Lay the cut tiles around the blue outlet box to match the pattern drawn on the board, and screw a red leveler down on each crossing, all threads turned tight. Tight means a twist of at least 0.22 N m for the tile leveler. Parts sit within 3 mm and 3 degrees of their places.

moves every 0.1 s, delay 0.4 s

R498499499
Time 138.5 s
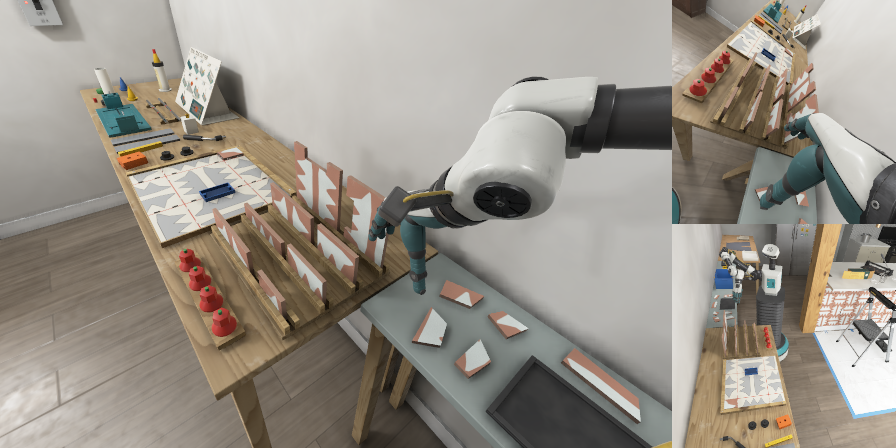C538 R526579333500600499458501591096t515488623i521606624m504606625r487607622l472604602e604508276 E476533

hold
Ri501500500r500489501l500498501
Ri502500500m501500500r500458494l502476507
Ri502500500m502500500r502437467l506446496
Rm502500500r503450448l507439468
Rr502477457l505462455
Rl501489465
Rl500500486
Rt500501500i501499500m500499500r500501495l500501494
R499497499t500512501i500485501m500488500
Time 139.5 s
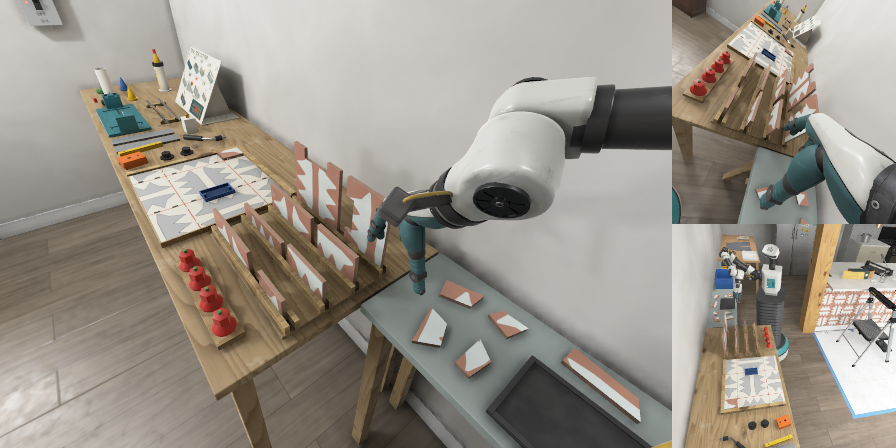C538 R526579332500600499458501591096t515488623i523605624m506606625r489543591l477549597e604508276 E476533

R499496499i500485501
R499496500t500514501i500487500m500488500
R498497500t500512500i500489500m500488500
Rt500513500i500488500m500488500
Rt500513500i500488500m500488500
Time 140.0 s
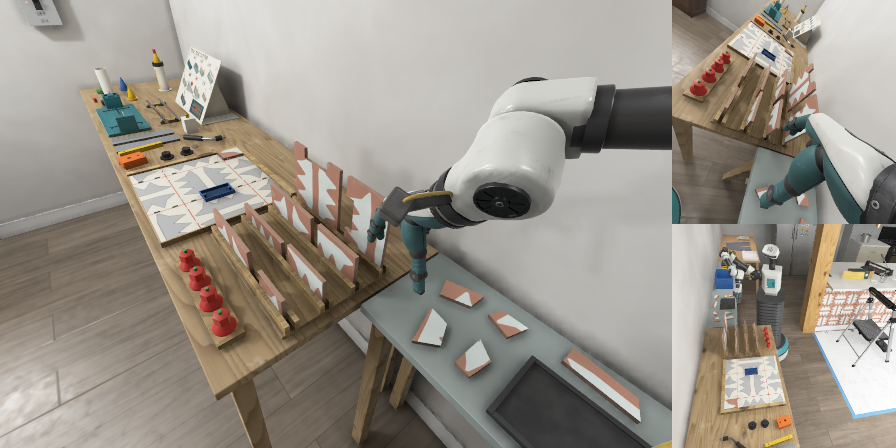C538 R526579332500600499458501591096t515491624i524601625m506603625r490540567l478539561e604508276 E476533

Rt500512500i500488500m500488500
Rt500510500i500488500m500488500
Rt500509500i500493500m500488500
R498498499t500509500i500495500m500495500
R497497498t500503500i500497500m500495500
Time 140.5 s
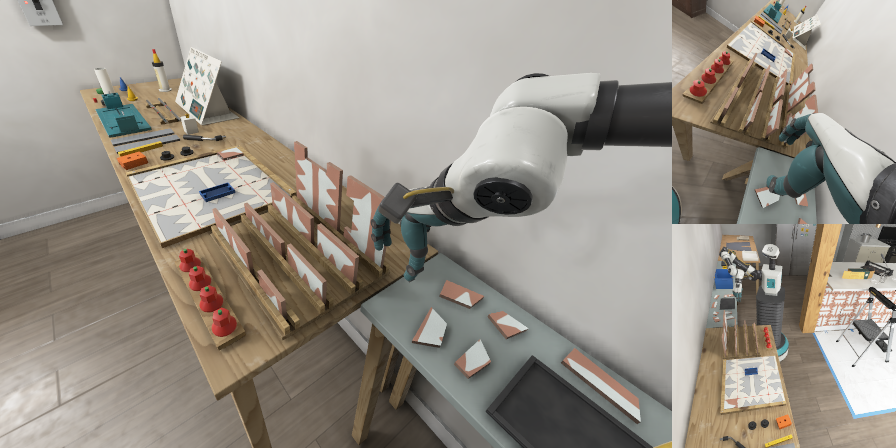C538 R526578333500600499458501591054t515512624i523579625m506583625r490540566l478539560e604508276 E476533

Rt500504500m500497500
Rt500503499i500498499m500497499l501500499
Rt501510498i500495499m500495498r500500497l501500497
Rt500503500i500498500m500498500r500500499l500500499
Rt500506499i500497500m500497500r500500498l500500499
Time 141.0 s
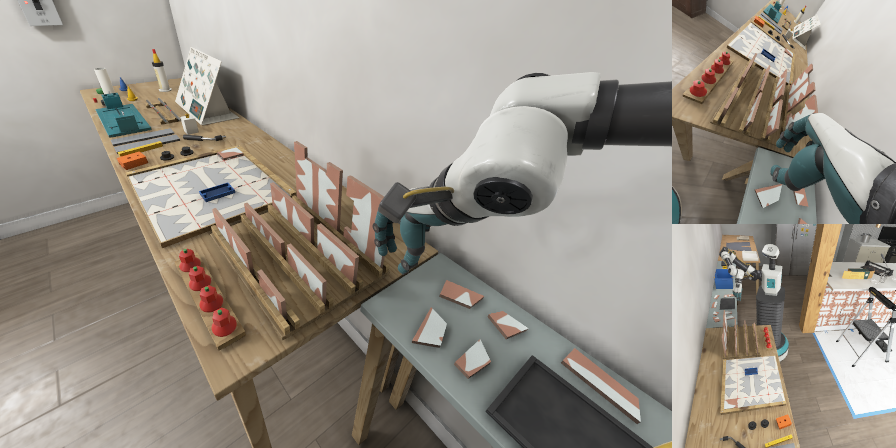C538 R525578332500600499458501591027t515526625i523567625m506569626r490540566l478539560e603507276 E476533

R499495499t499496501i500503501m500502501r500500502l500500501e503501500
R499488499e502493499
R499481499e501483498
R498476499501500500500e500477498
R498471499e500475496
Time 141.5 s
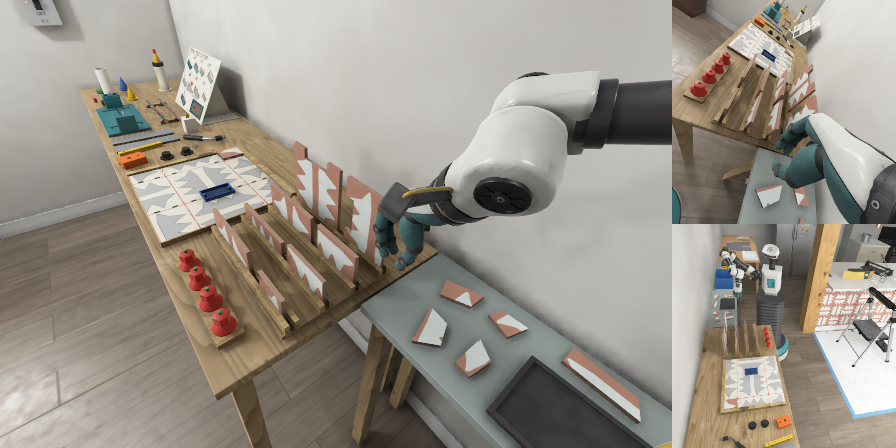C538 R525578332500600499458501591016t515532624i523563625m506563625r490540565l478539558e603507276 E476533

R499473499e501477497
R499475499e501478498
R499479499e501478500
R498477500e500476500
R498477500e500477501
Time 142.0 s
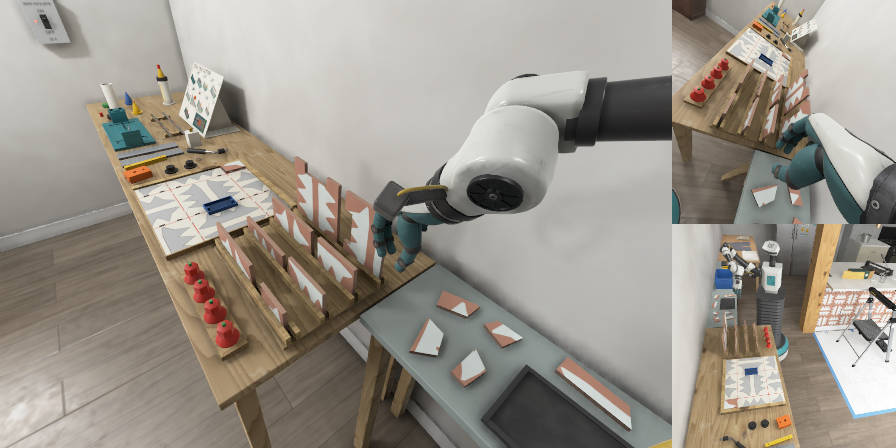C537 R524577335500600500458500591022t515529624i523565626m506565625r490540566l479539559e601505276 E476533

R498478500e500478501
R498478499e501479501
R498478500e501479501
R498478500e502480501
R498478500e502480501
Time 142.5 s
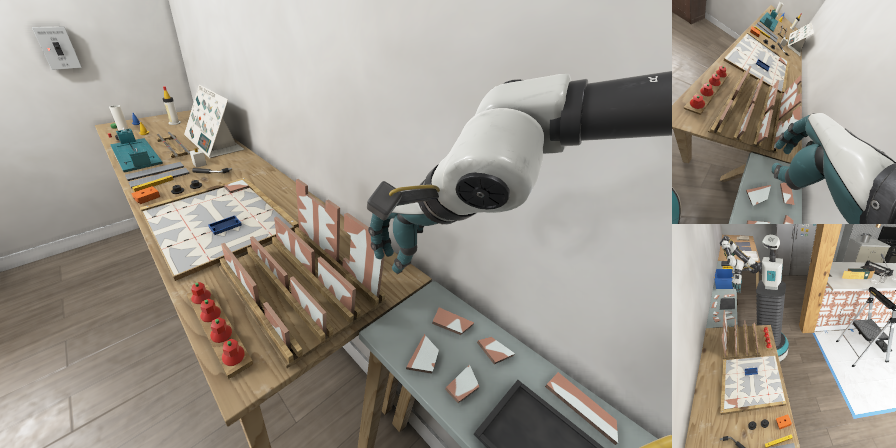C535 R522577339500600500458500591022t515529624i523565626m506565625r490540566l479539559e597503279 E476533

R498478499e502480501
R498479500e502481502
R498479500499500500500e502482502
R499482500e503483503
R499487500e503486505
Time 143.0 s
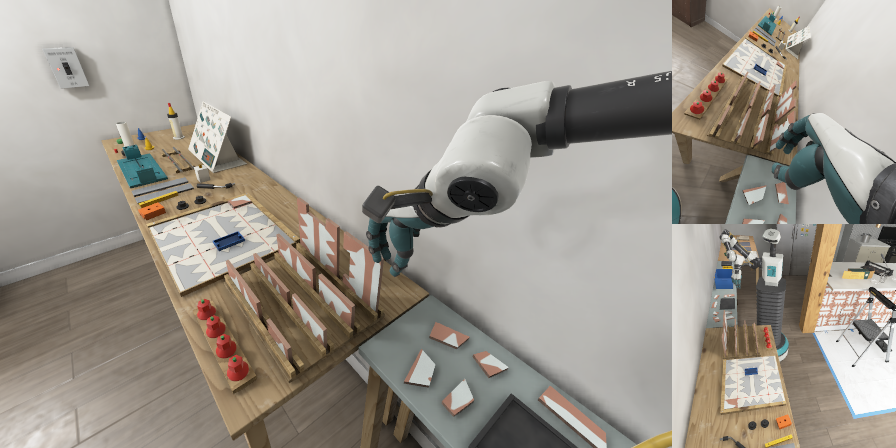C534 R521578341500600500458500591022t515529624i523565626m506565625r490540566l479539559e595502281 E476533

hold
hold
hold
hold
hold
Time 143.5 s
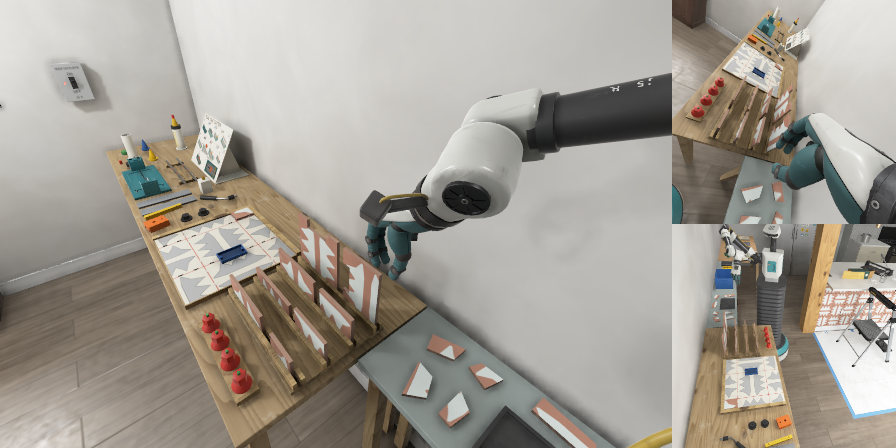C533 R521580342500600499458501591022t515529624i523565626m506565625r490540566l479539559e594502283 E476533

hold
E492508
E471530
E448555
E436567
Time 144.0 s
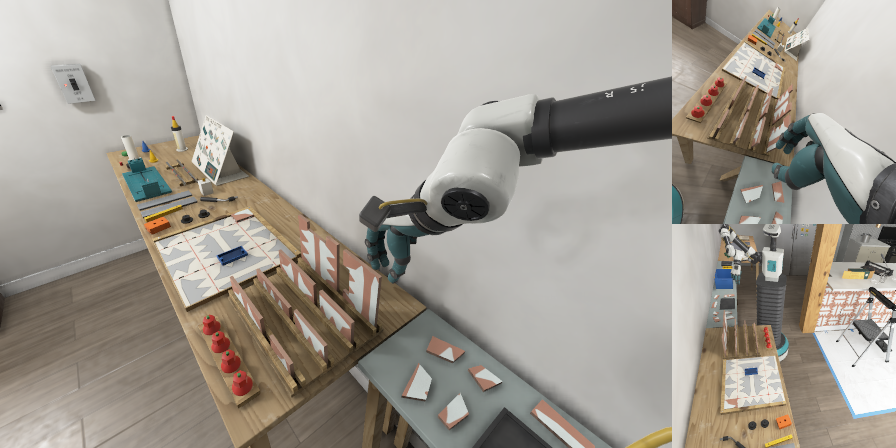C533 R521581342500600499458501591022t515529624i523565626m506565625r490540566l479539559e593502283 E476533

E446556
hold
hold
hold
hold
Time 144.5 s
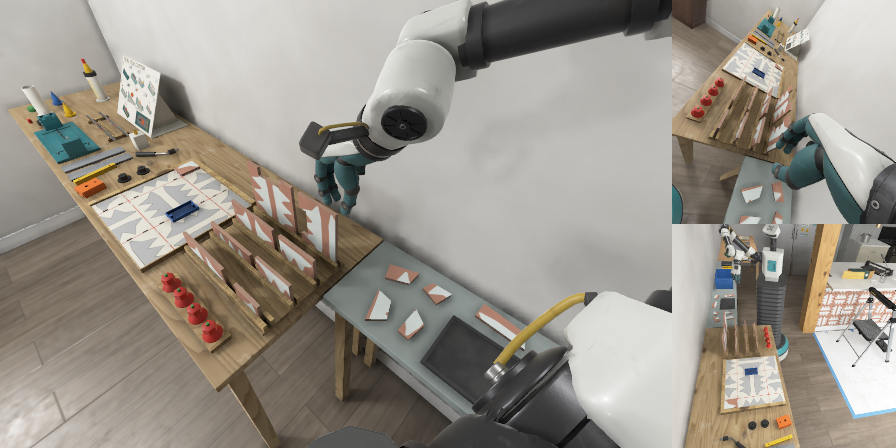C545 R497577346500600499441501581022t515529624i523565626m506565625r490540566l479539559e580497302 E465545

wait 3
B501502499
B503509497
B507518495
B511528493
B515536490
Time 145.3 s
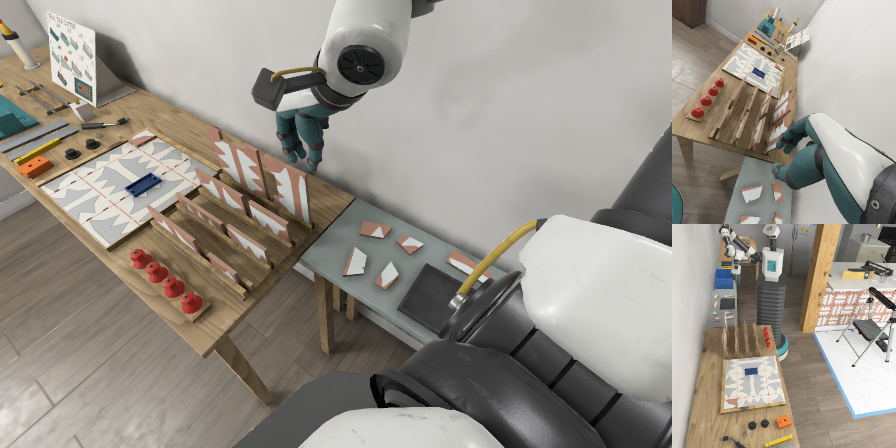C550 R488575346500600499435501576022t515529624i523565626m506565625r490540566l479539559e574496309 E460550

B518544488
B521551486
B522556484
B524561482
B526563482
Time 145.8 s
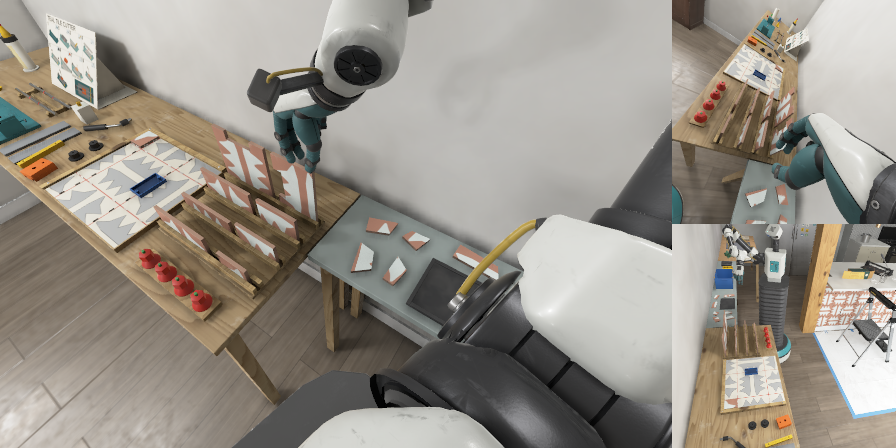C550 R487575345500600499435501576022t515529624i523565626m506565625r490540566l479539559e571494308 E460550

B527565482
B527566481
B527565481
B526562482
B524559484
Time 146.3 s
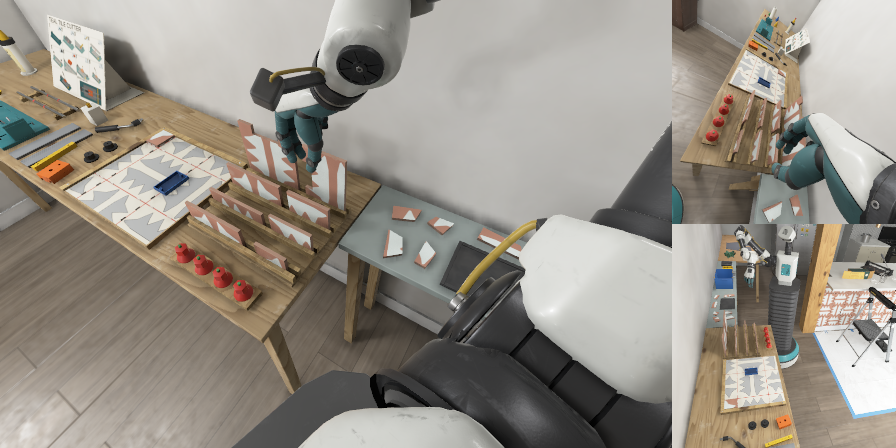C550 R488575346500600499435501576022t515529624i523565626m506565625r490540566l479539559e573495309 E460550

B521554485
B519548486
B516541488
B513533491
B510525493
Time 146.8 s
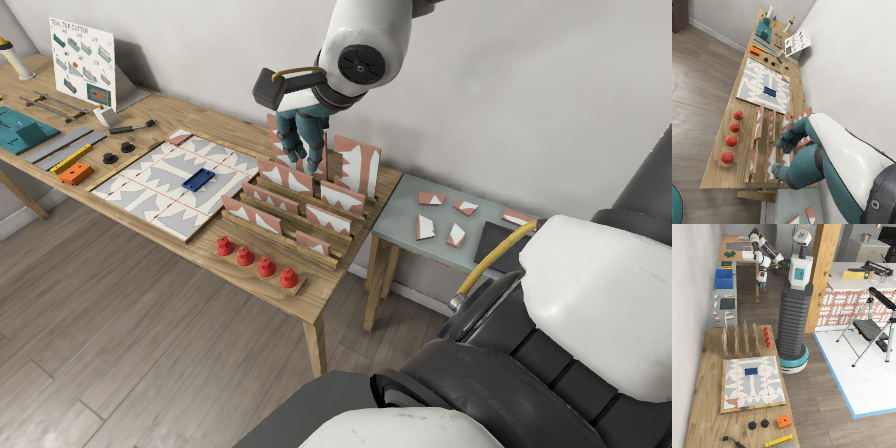C550 R488575346500600499435501576022t515529624i523565626m506565625r490540566l479539559e576496310 E460550

B506515495
B503506498
B503504499
B506507496
B511514492
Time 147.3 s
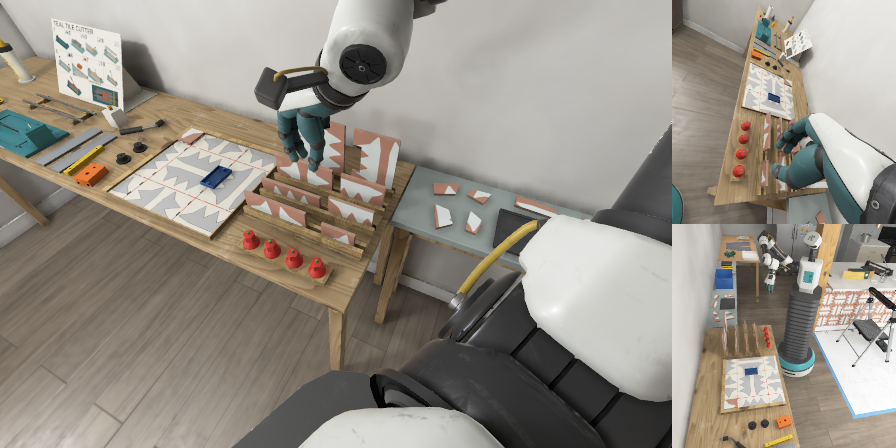C550 R489575347500600499435501576022t515529624i523565626m506565625r490540566l479539559e577497311 E460550

B516520489
B521527486
B525531484
B530536481
B534541478
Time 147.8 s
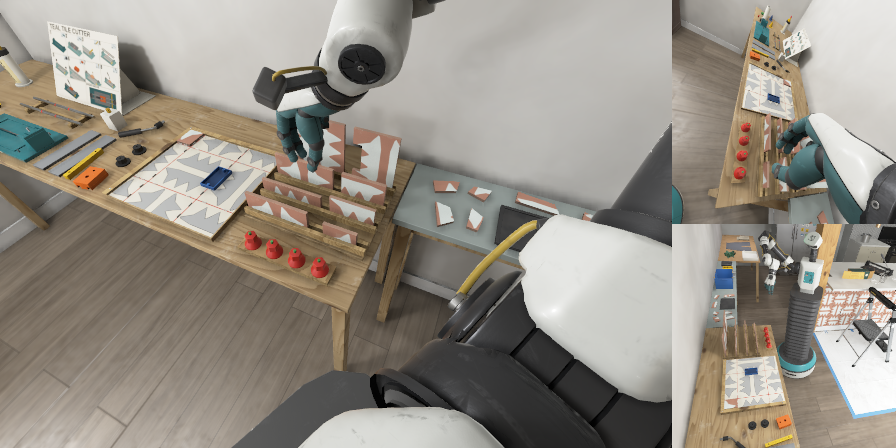C550 R487575346499600499435500576022t515529624i523565626m506565625r490540566l479539559e572496309 E460550

B537544475
B539547474
B542550473
B544553471
B546555469
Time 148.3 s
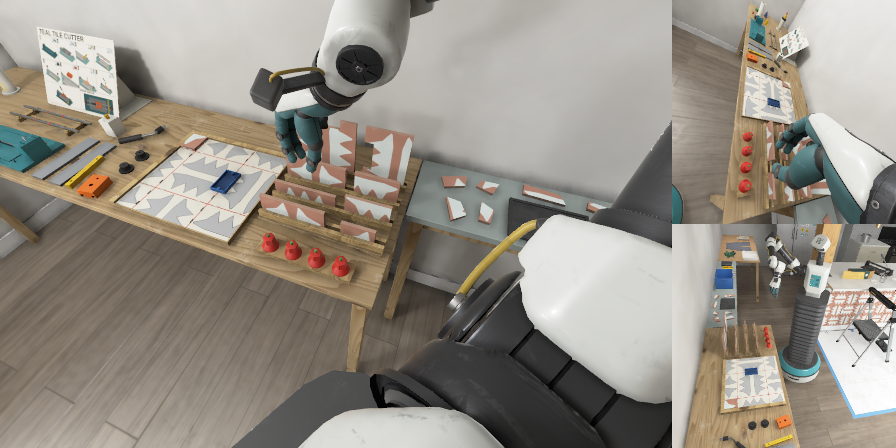C550 R488575346500600499435501576022t515529624i523565626m506565625r490540566l479539559e573495309 E460550

B548557469
B548557469
B548557469
B547556469
B546555470
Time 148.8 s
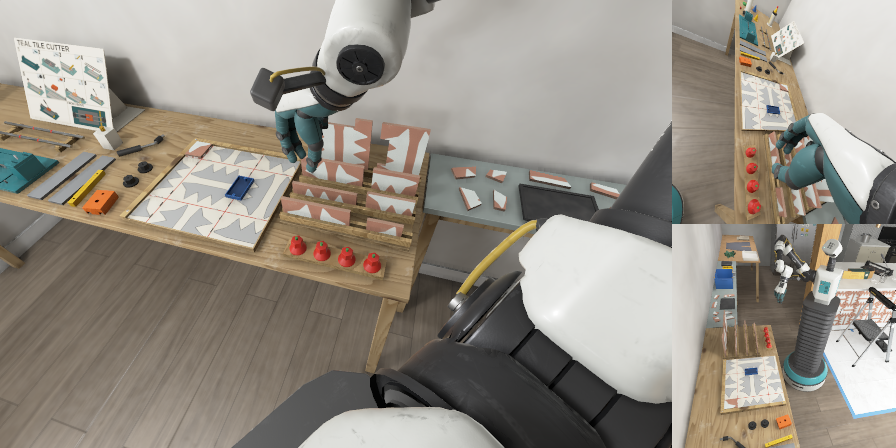C550 R488575346500600499435500576022t515529624i523565626m506565625r490540566l479539559e573495309 E460550

B545554470
B542551472
B540548473
B537545476
B534541478
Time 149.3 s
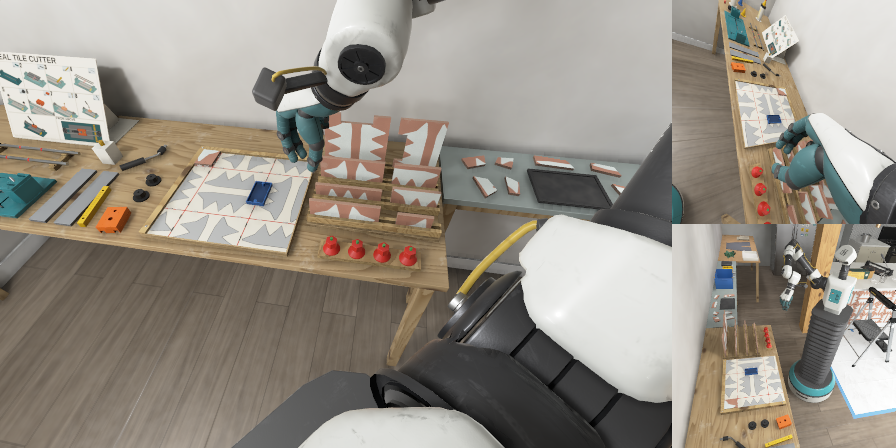C550 R488575346500600499435501576022t515529624i523565626m506565625r490540566l479539559e575496310 E460550

B529536480
B526531482
B522526486
B517521489
B512516492
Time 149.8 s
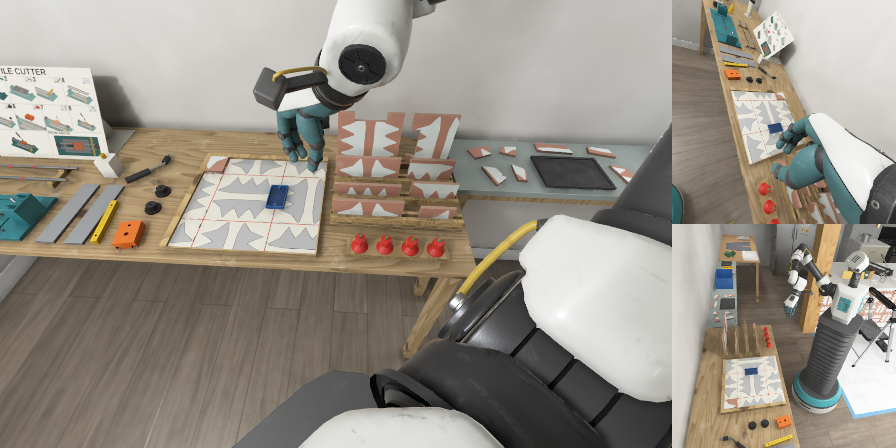C550 R488575347500600499435501576022t515529624i523565626m506565625r490540566l479539559e576497310 E460550

B507509495
hold
hold
hold
hold
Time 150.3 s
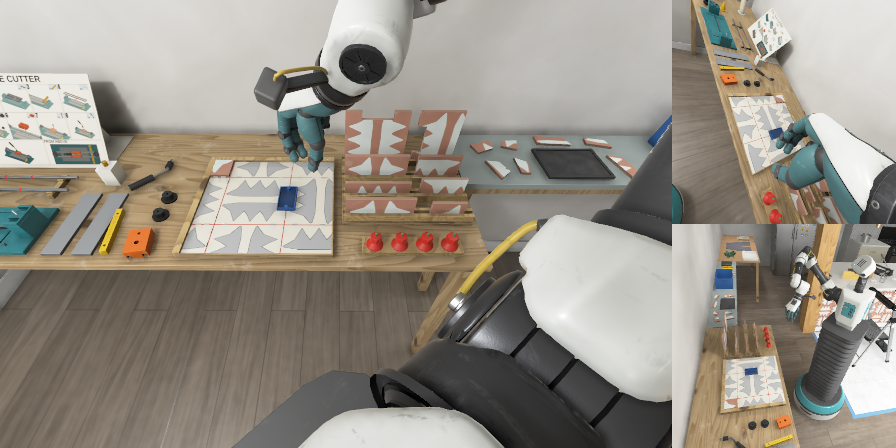C550 R489575347500600499435501576022t515529624i523565626m506565625r490540566l479539559e577497310 E460550

hold
hold
hold
hold
hold
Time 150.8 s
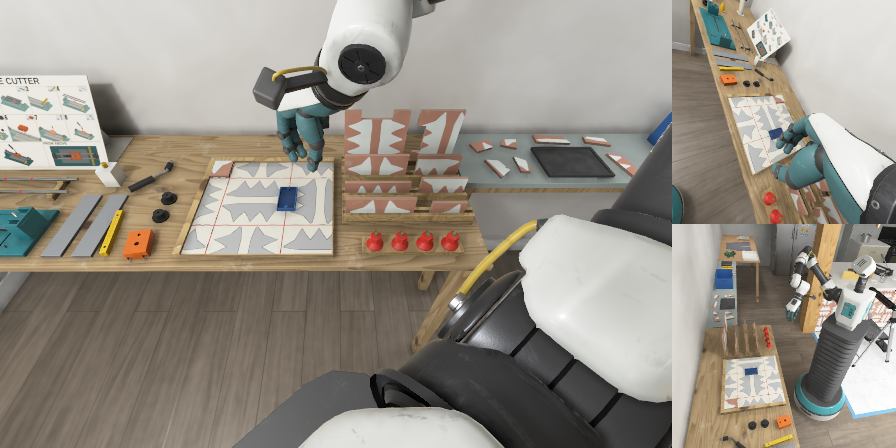C550 R488575346500600499435501576022t515529624i523565626m506565625r490540566l479539559e574496309 E460550

hold
hold
hold
R498499501
R499499505501501501500
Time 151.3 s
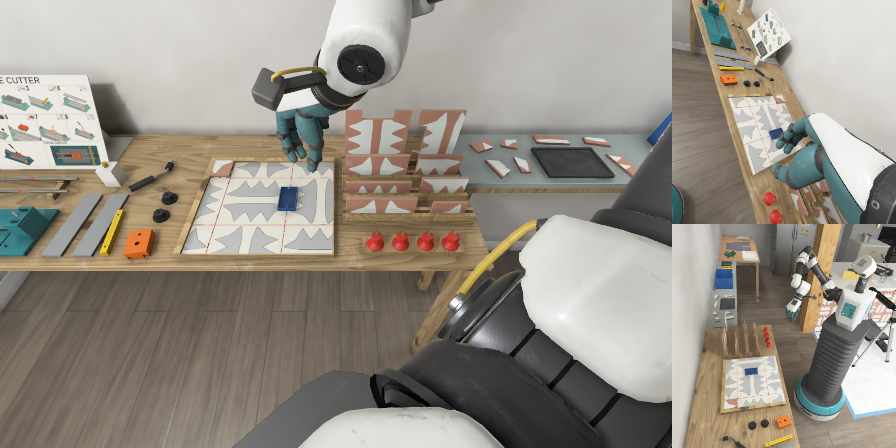C550 R488575346500600499435501576022t515529624i523565626m506565625r490540566l479539559e575496309 E460550

R501499512502502502500
R503499519502503502500
R506500526503503503500
R508502531503504503500
R511504537504506504500
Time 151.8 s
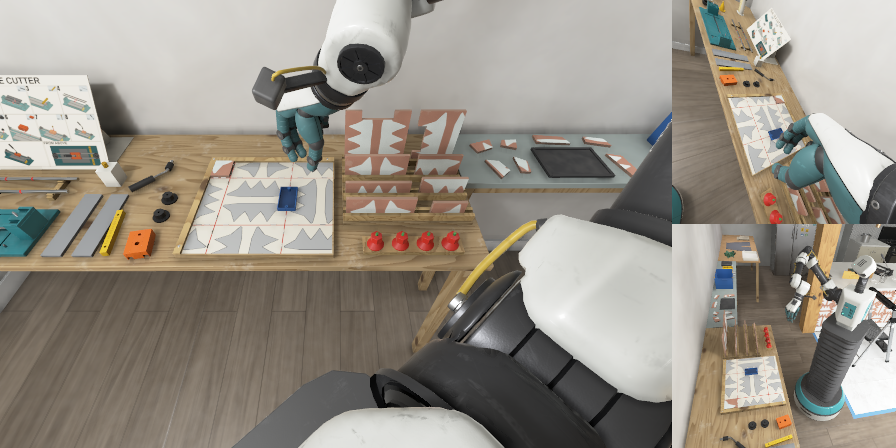C550 R488575347500600499435500576022t515529624i523565626m506565625r490540566l479539559e575496310 E460550

R514507542504508503500
R517511545504510503500
R521516546504511503500
R525522546503512503500
R529529545502513502500
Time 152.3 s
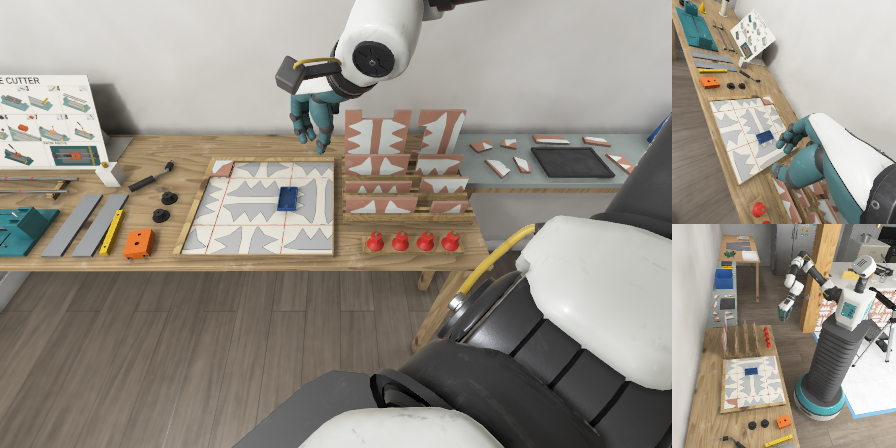C550 R492576361494600504440493580022t515529624i523565626m506565625r490540566l479539559e581508315 E460550

R531535542501514501500
R533541538500515500500e505553505
R533545533498515499500e503549502
R532548526497515498500
R530552519496514497500
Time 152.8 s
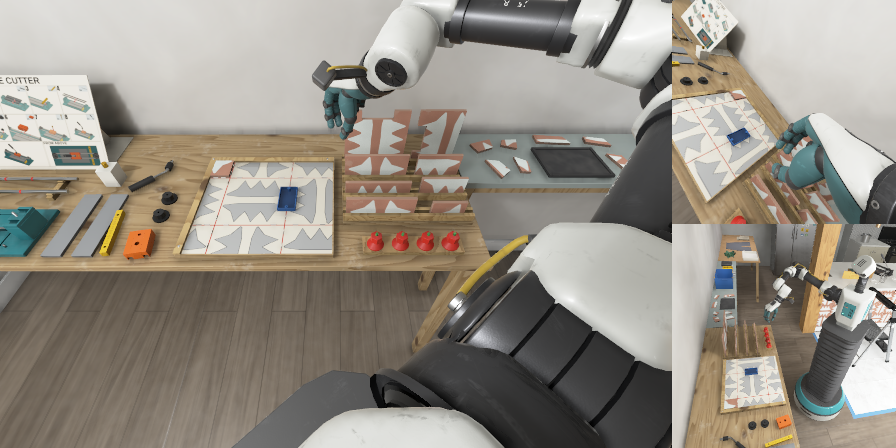C550 R503586385490599510457486589022t515529624i523565626m506565625r490540566l479539559e588531321 E460550

R528549514496513497500
R526547509496511497500
R522544504496510497500
R517537500496508497500
R512530498497506497500
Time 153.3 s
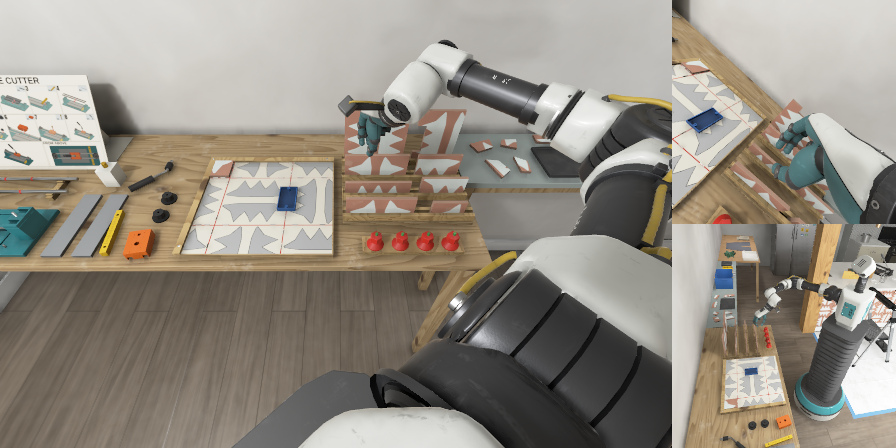C550 R519610400494599508481491598022t515529624i523565626m506565625r490540566l479539559e589558323 E460550

R509521498498504498500
R505511498499503499500
hold
R499499499
hold
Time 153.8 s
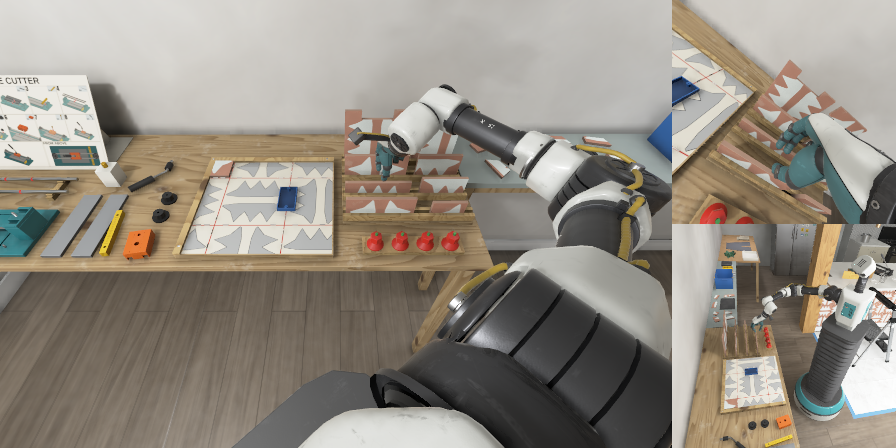C550 R530631403499600501496499600022t515529624i523565626m506565625r490540566l479539559e587573321 E460550

hold
hold
R499506502
R500515504
R499524505499499500500
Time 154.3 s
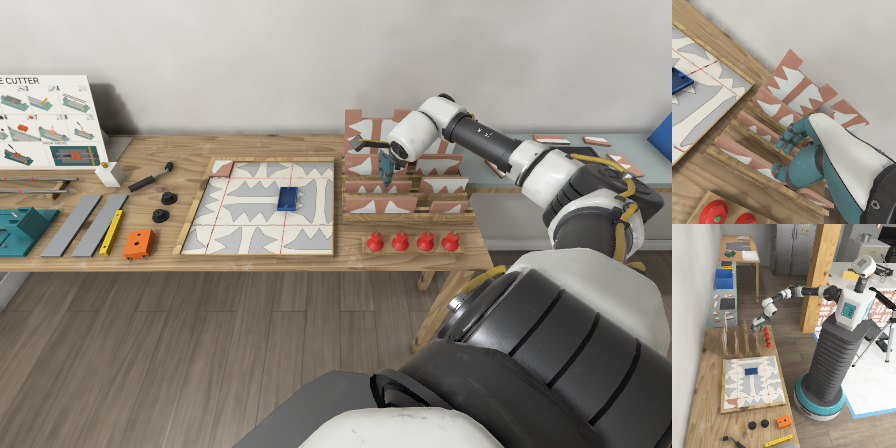C550 R532634403500600500499500600022t515529624i523565626m506565625r490540566l479539559e587575320 E460550

R500527505
R499526503500500499500
R499522501
R499511499
hold
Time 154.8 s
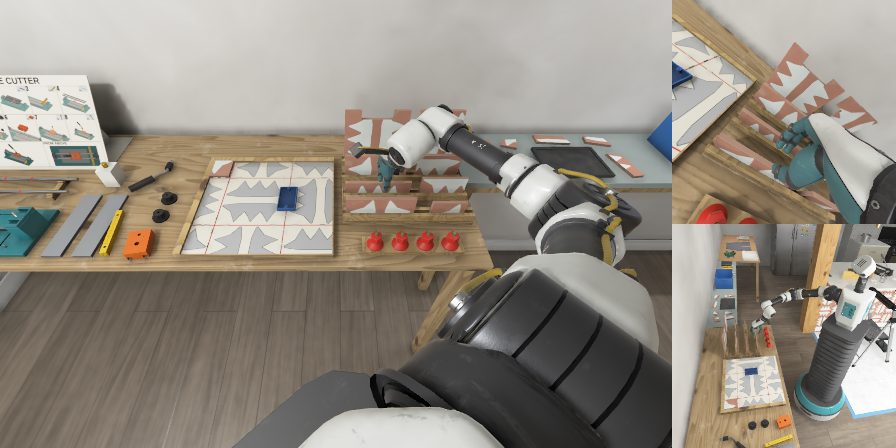C550 R532641405500600499498501600022t515529624i523565626m506565625r490540566l479539559e585581320 E460550

hold
hold
hold
R499505500
R499512500
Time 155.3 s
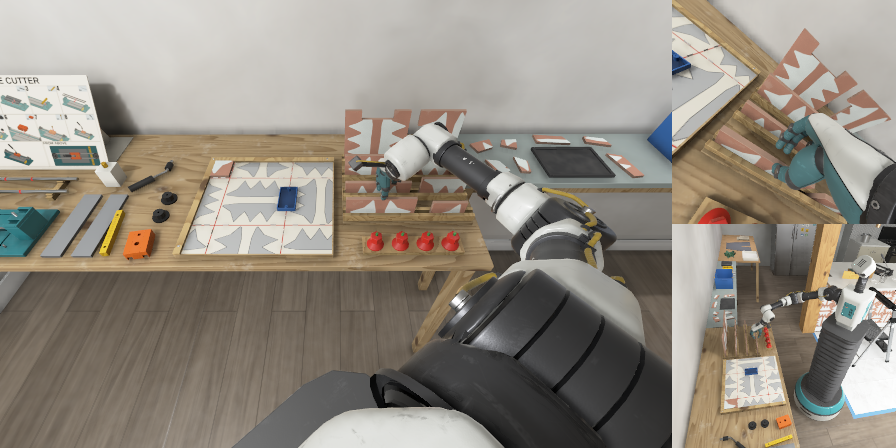C550 R532649405501600500498500600022t515529624i523565626m506565625r490540566l479539559e581588318 E460550

R499516499
R499515499t500505500i500494500m500495500
R499510499
Rt500505500i500493500m500495500
Rt500505500i500493500m500495500
Ri500493500m500495500
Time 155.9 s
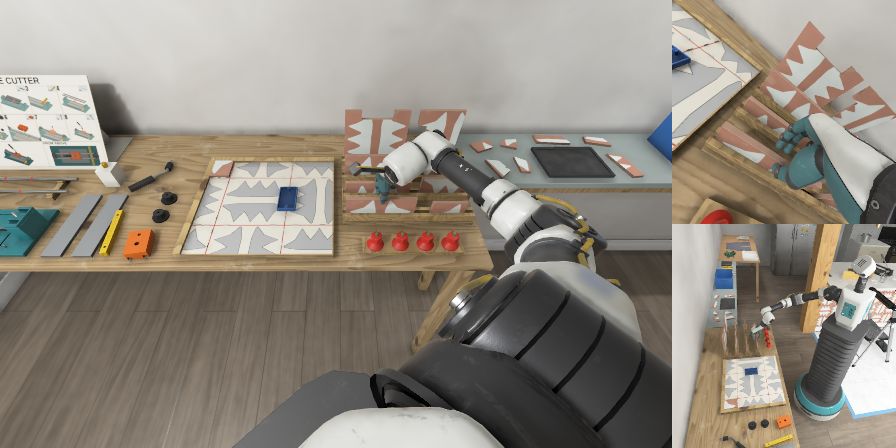C550 R532654405500600500498500600022t515529624i523565626m506565625r490540566l479539559e580591317 E460550

R500499499t500501500m500495500
Rt500500499i500499499m500495500
Rt500504499i499496499m500499500
Rt501512497i499493498m500497498r500500498l500500499
Rt502520494i498489496m500494496r500500497l501500497
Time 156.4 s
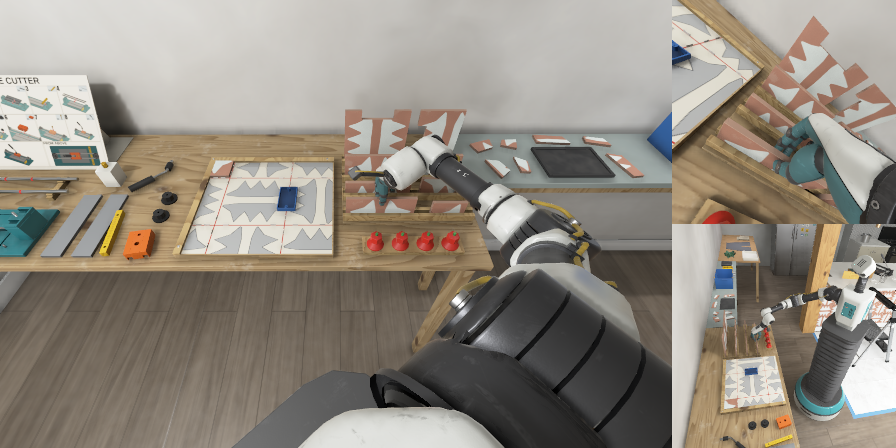C550 R532656405500600500498500600008t515534625i524556627m506557626r490540566l479539559e578593317 E460550

Rt502523492i497487495m500491495
Rr500500497l501501497
Rr500500497
Rl500500498
R499493499r500500497l500500498
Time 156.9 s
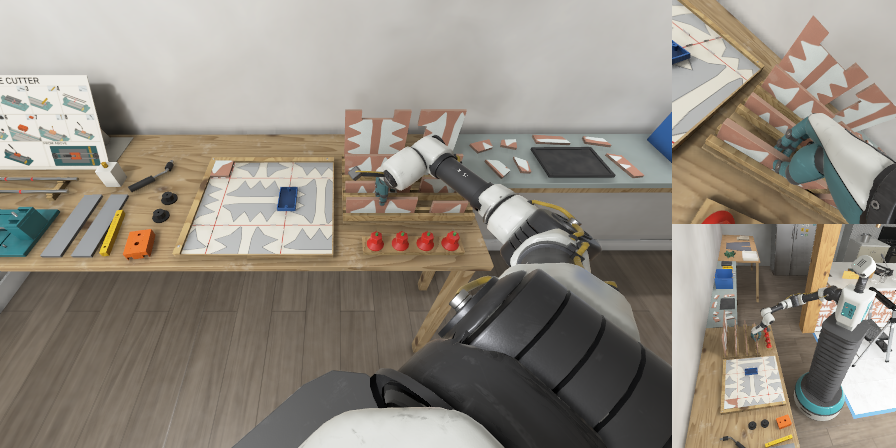C550 R532657405500600500498500600005t515535625i525555626m506555625r490540564l479539557e579593317 E460550

R499483499
R498471499500501501500r500501497l500501498
R498464498500502502500
R497464498500509507500
R496471497499518513500i497488495r500501498l500501498
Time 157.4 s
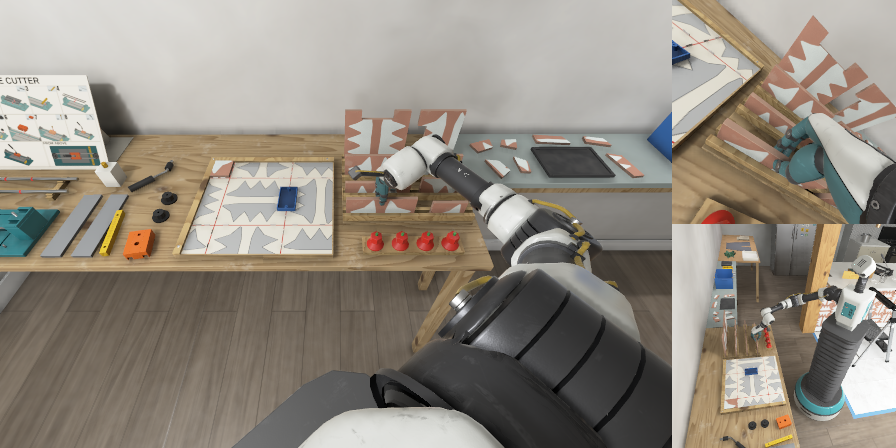C550 R532656405501600500499500600005t515535625i524555626m507555625r490540560l479540554e579593317 E460550

R495478496498526518500
R495483496497529521500t504522491
R496484497498530521500t504522492r499501499
R497484498498530520500
R498483498498531519500
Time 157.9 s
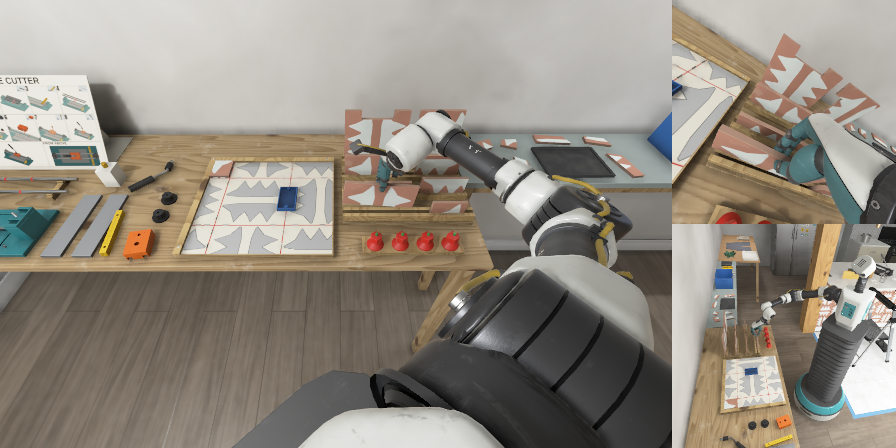C550 R530642405488599500516502599005t514535625i524554626m507556625r490541557l478541551e583584319 E460550

R498485497497530519500
R499485497498530519500
R500487498498531519500
R502487498499532519500t505522492m498490495r500501500
R503489497499532519500
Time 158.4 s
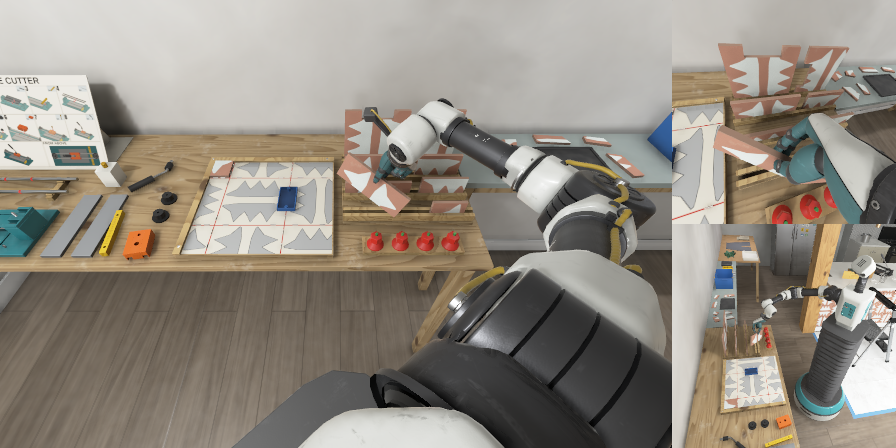C550 R528634404457590511560519578005t514535625i524554626m507556625r490542556l478542551e586577320 E460550

R504489496499531518500
R505491496498531517500
R505492496499532517500
R506495495499532517500
R507496494500532517500
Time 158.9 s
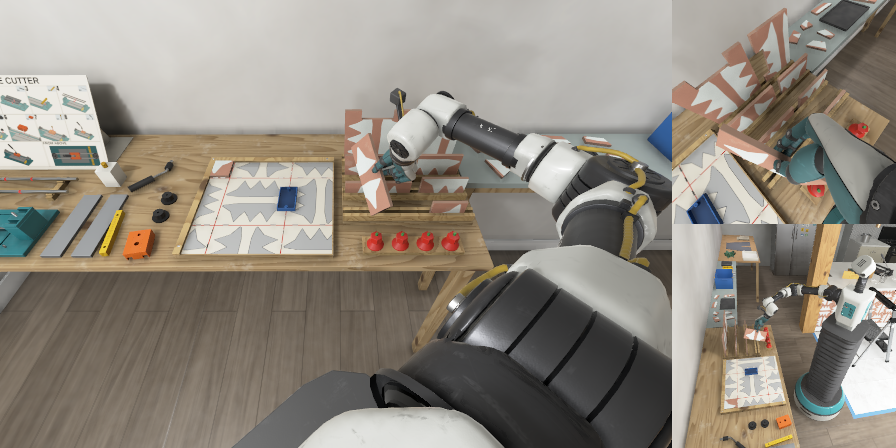C550 R528629404443574536581545537005t514535625i524554626m506555625r490543556l478542551e588571320 E460550

R508497494500532516500
R508498492500532516500
R508499491500533515500
R509501490500533515500
R508503489500533515500
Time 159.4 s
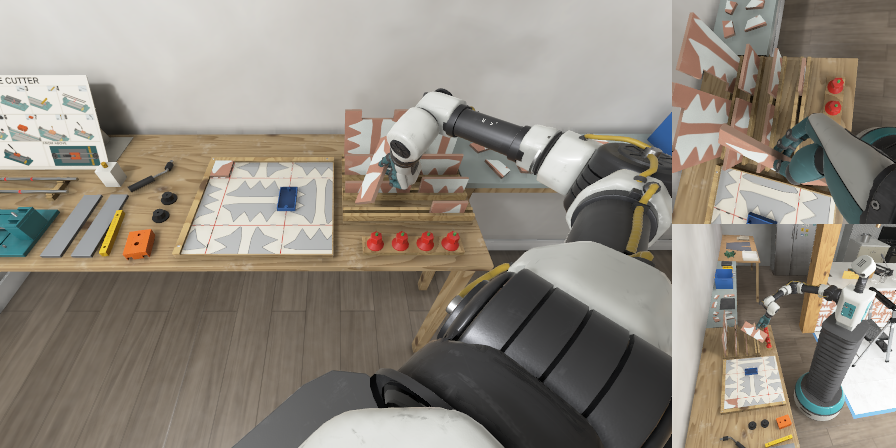C550 R532626403452559565573568492005t514535625i524554626m506555625r490543556l478542551e589566321 E460550

R509503488500533514500
R508504487501533514500
R508505486501534513500
R507506484501534513500
R506506485502531512500
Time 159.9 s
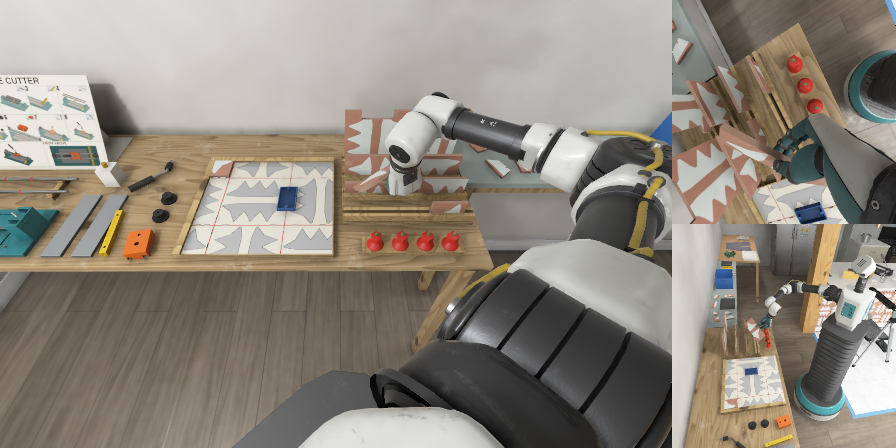C550 R538627400482551584538582459005t515535625i524554626m506555625r490543556l478542551e590564321 E460550

R505505486502527509500
R503502490501519506500m499492496
R501500494501509503500
R500498498
hold
